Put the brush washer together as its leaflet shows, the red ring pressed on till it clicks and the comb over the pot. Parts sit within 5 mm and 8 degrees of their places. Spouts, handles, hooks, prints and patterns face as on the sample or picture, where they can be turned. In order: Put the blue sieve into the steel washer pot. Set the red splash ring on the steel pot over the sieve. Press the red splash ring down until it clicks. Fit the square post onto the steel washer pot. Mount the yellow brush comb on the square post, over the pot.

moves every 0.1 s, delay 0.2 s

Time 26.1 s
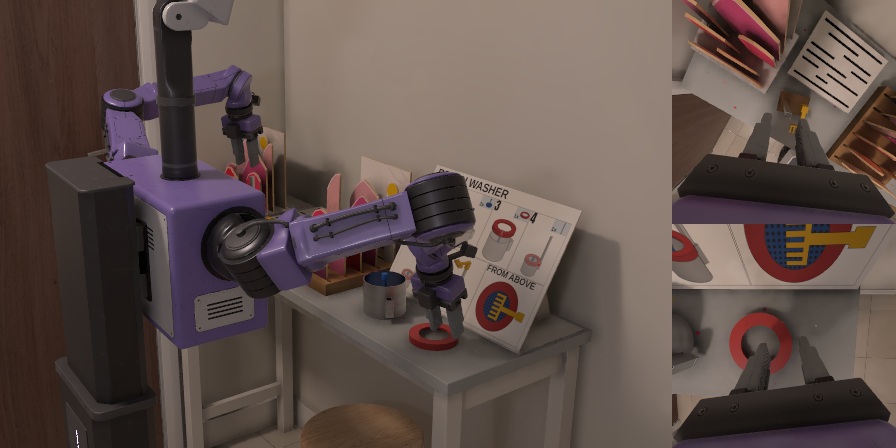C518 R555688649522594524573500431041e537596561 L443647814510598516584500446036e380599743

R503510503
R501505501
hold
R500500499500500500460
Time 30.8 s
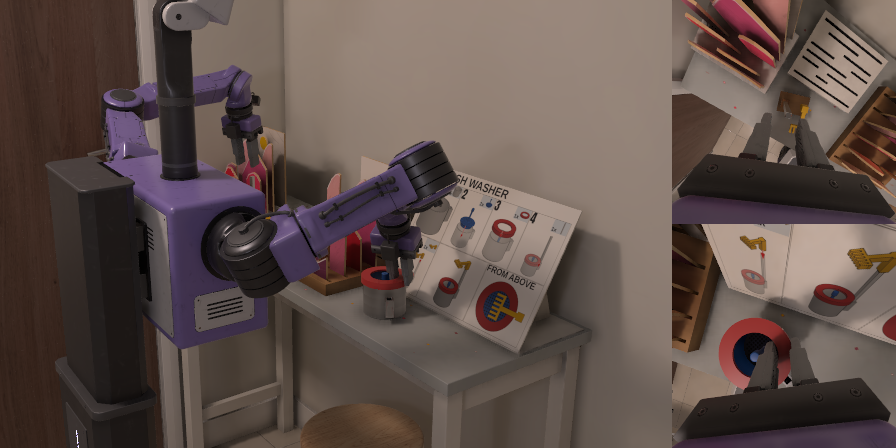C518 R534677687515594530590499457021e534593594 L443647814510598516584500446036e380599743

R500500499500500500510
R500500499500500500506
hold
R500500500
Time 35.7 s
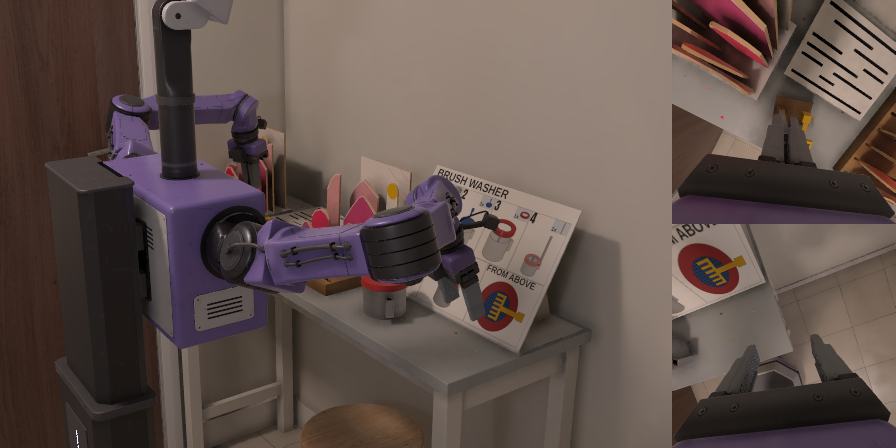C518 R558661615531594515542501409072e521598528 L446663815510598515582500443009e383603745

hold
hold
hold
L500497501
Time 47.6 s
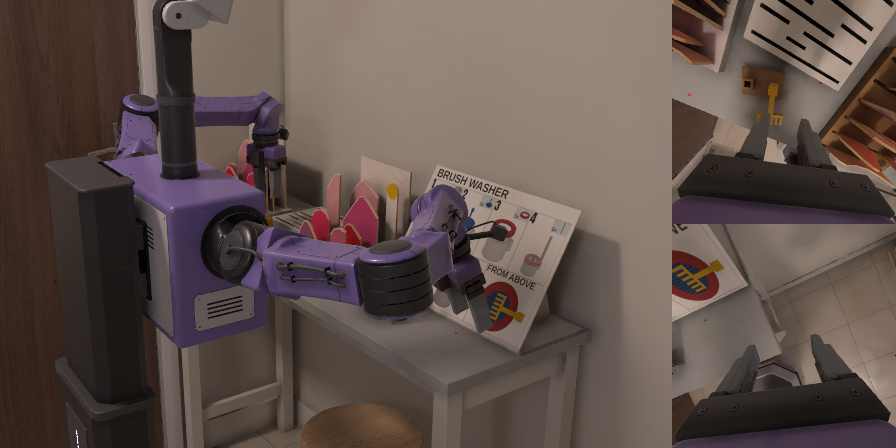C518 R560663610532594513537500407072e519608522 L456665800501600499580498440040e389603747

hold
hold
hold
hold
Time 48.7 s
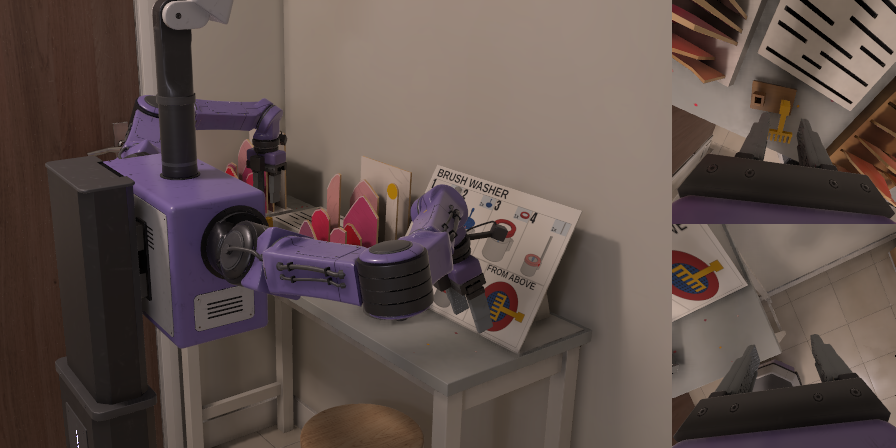C518 R560663609532594512537500407072e519608522 L455670806500600500582500443040e396604748

L501533500
L500526500
L500519500
L500511500
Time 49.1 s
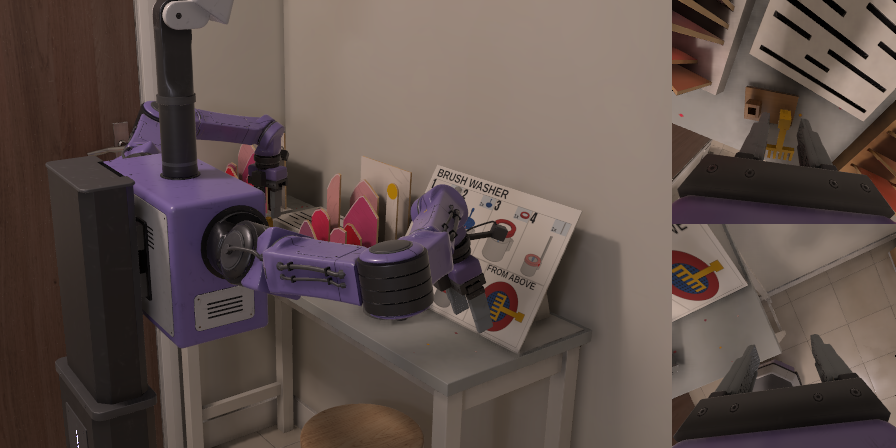C518 R560663610532594512537500407072e519608522 L456681807500600500581500442040e398607749

hold
hold
L500500500500500500460
hold
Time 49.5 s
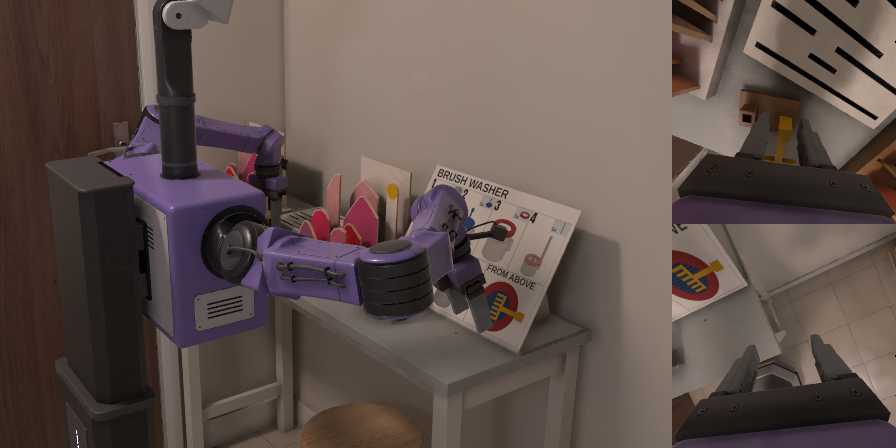C518 R560663610532594512537500407072e519608522 L456686807500600500581500441040e399609749

hold
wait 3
L500493500
L500485500
L500472500
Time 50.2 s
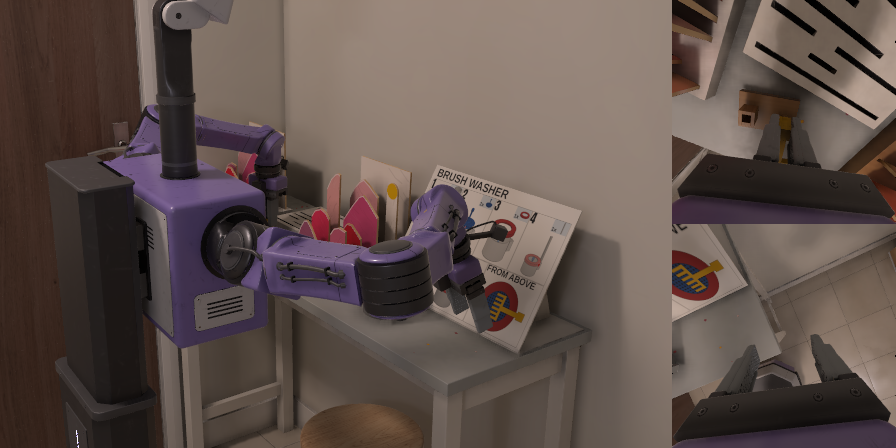C518 R560663609532594512537500407072e519608522 L456686807500600500581500441016e399609749

L500463499
L501456496500502500500
L502455491500504500500
L504459479500510500500
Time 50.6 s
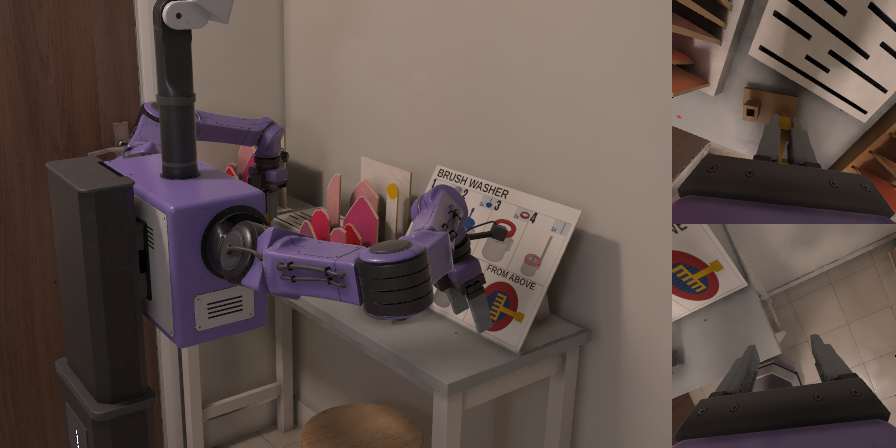C518 R560663610532594512537500407072e519608522 L456679807500600500581500441016e398607749

L507465468500516500500
L509471458500522501500
L512474453500524501500
L513476452500525501500
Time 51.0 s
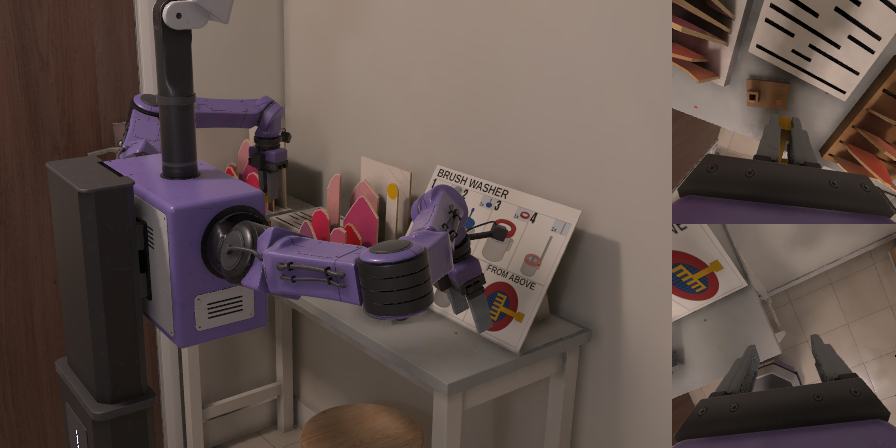C518 R560663610532594512537500407072e519608522 L457666802500600501576500435016e393602747

L514477451500525500500
L515478451500525500500
L516479451500525500500
L518480451500525501500
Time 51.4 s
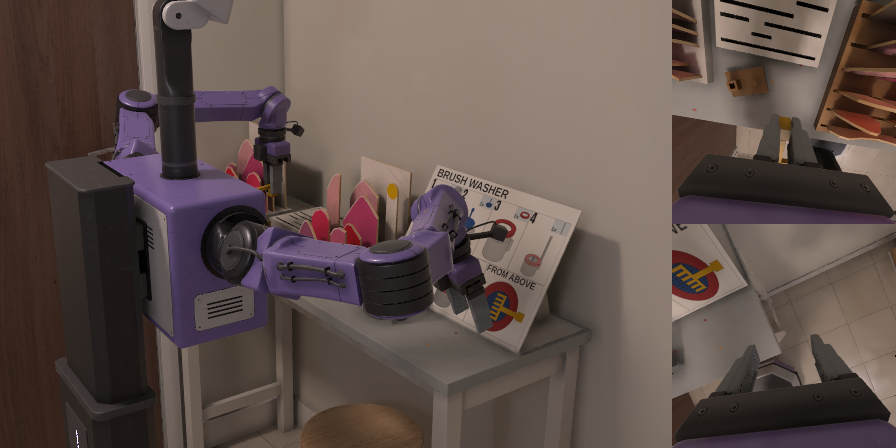C518 R560663609532594512537500407072e519608522 L461657787500600502555501417016e388600745

L519481452500525501500
L521482452500525501500
L522482452500525500500
L523483452500525500500
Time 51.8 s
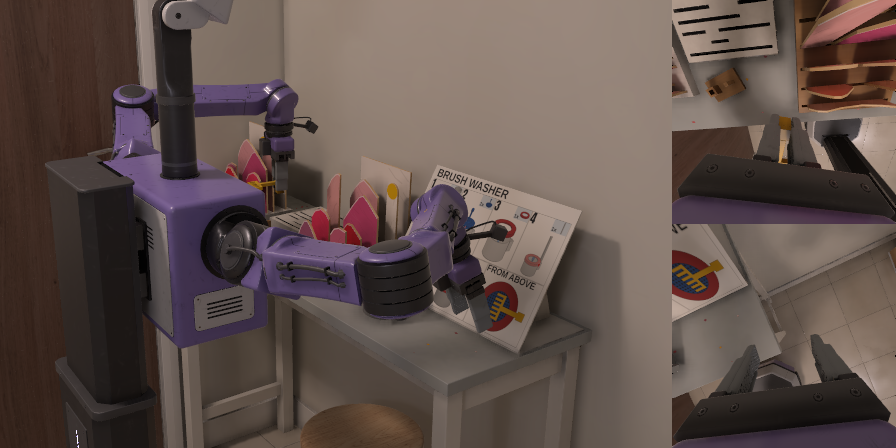C518 R560663609532594512537500407072e519608522 L467651771500600502530502405016e387596744

L524485452500525500500
L525486453500525501500
L526488453500525501500
L527488454500525501500
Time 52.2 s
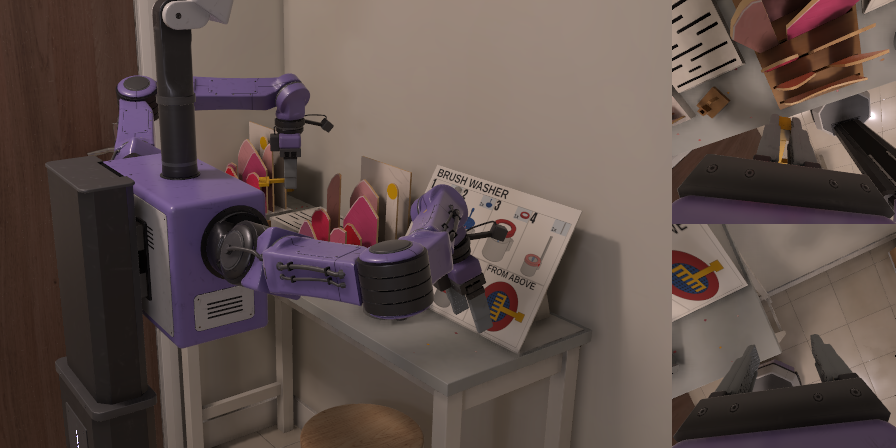C518 R560663609532594512537500407072e519608522 L474645756500600503502503400016e391591743

L528490454500525500500
L530491454500524500500
L531493454500524500500
L532495455500524501500
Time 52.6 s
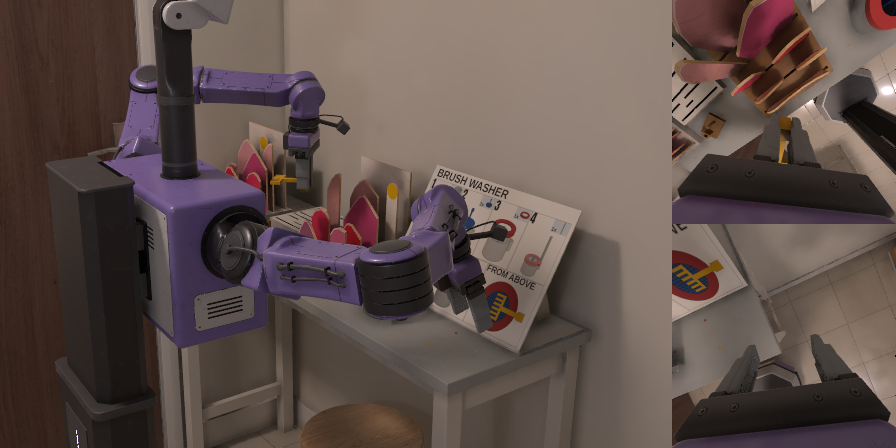C518 R560663609532594512537500407072e519608522 L483641741499600504474503404016e399585741

L532496456500525501500
L533497456500525501500
L533499456500525500500
L534501456500525500500
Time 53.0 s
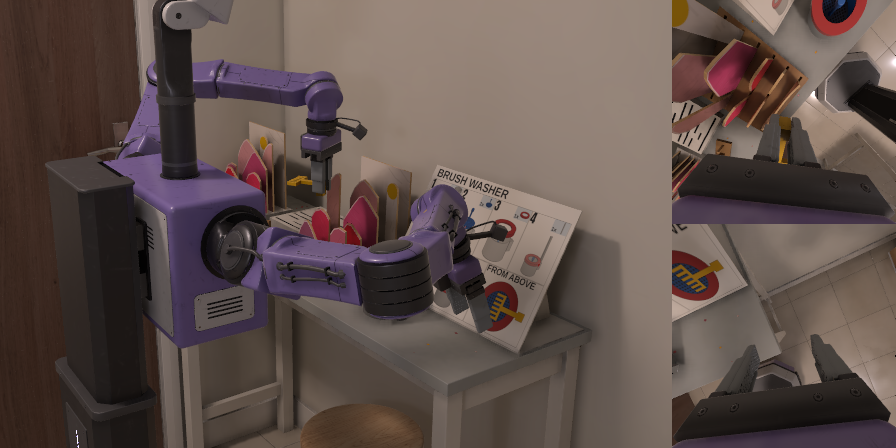C518 R560663609532594512537500407072e519608522 L493639726499600504449503414016e411580738

L534503456500525500500
L534504457500525501500
L533505457500524501500
L533507457501524501500
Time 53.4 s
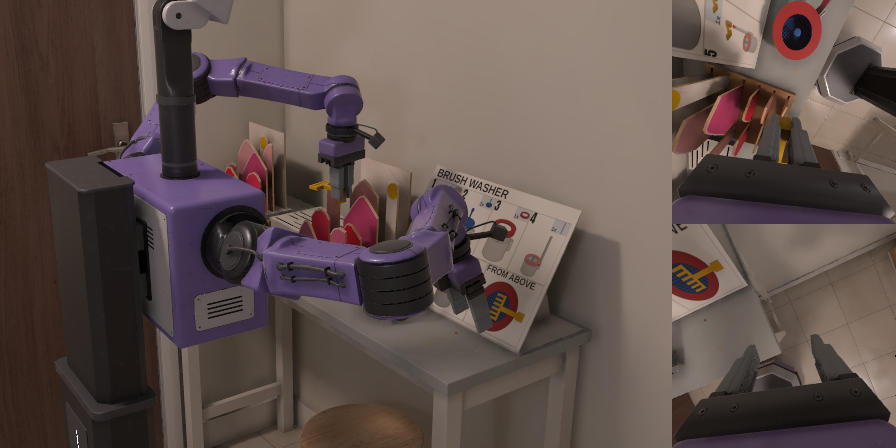C518 R560663609532594512537500407072e519608522 L504639712499600505426503432016e424578732

L532509456500525500500
L530510455500525500500
L528511455500525501500
L526511456500523501500
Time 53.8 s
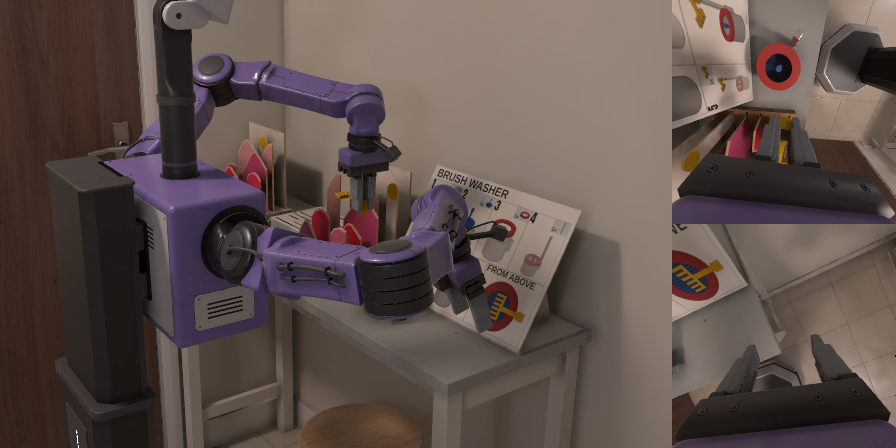C518 R560663609532594512537500407072e519608522 L515641698499600506411502455016e438578725

L523511459501521501500
L517509467500517500500
L511506477500512500500
L506503488500507500500
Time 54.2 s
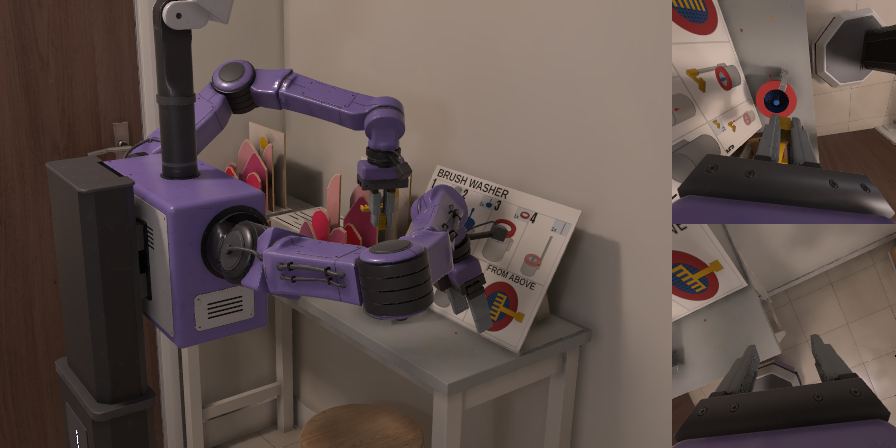C518 R560663609532594512537500407072e519608522 L524645683499600506402500481016e449580716

hold
hold
L500500500
hold
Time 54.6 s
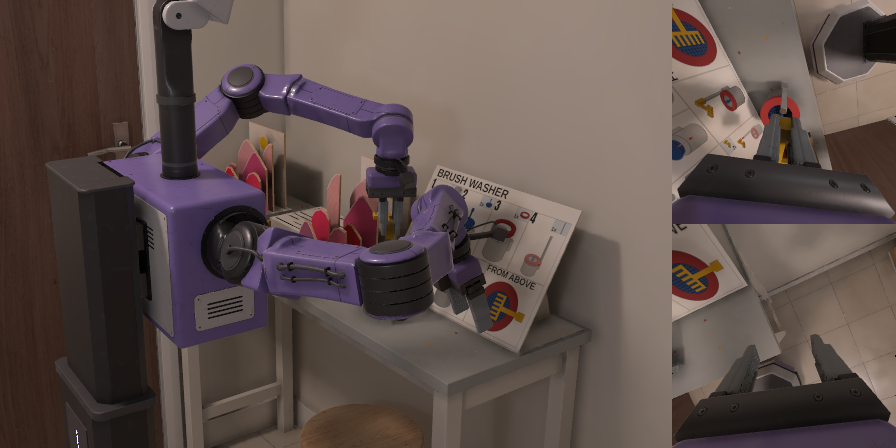C518 R560663609532594512537500407072e519608522 L527647677500600506400500492016e453581712

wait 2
L501502498500499500500
L502504496500498500500
L502507495
L501508496
L500509498
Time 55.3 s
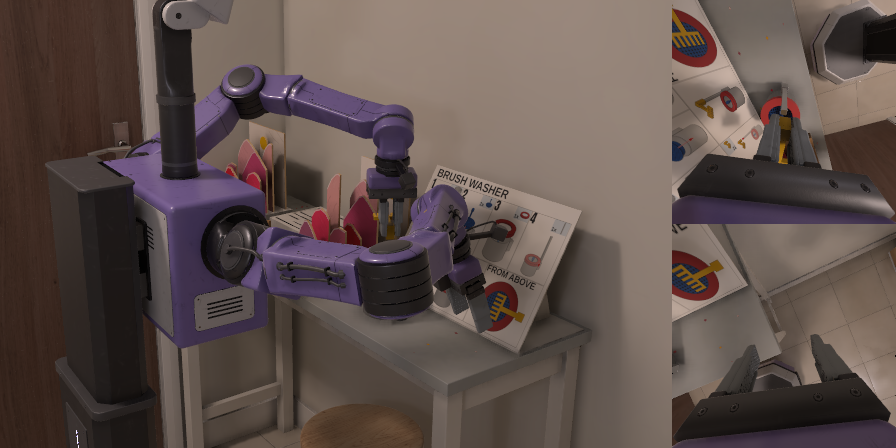C518 R560663609532594512537500407072e519608522 L527647677500600506400500491016e454582712

L500509499
L500509500
L500508500
hold
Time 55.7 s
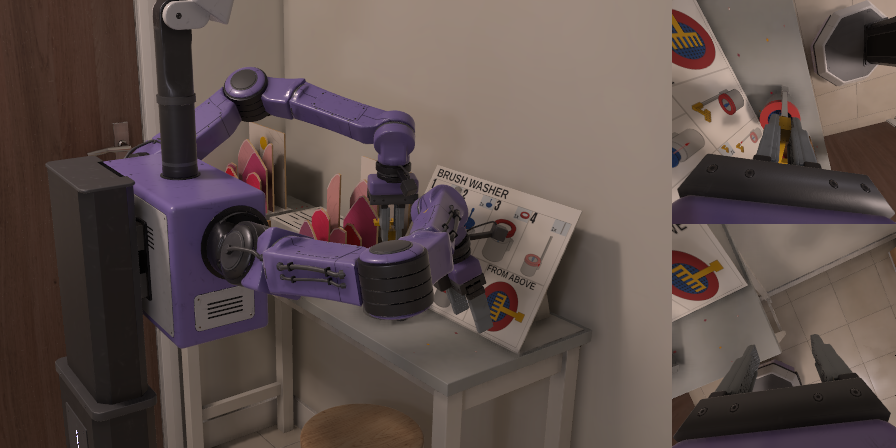C518 R560663609532594512537500407072e519608522 L527650676500600507401500490016e455583712

hold
hold
L500504500
L500506500
L500509500
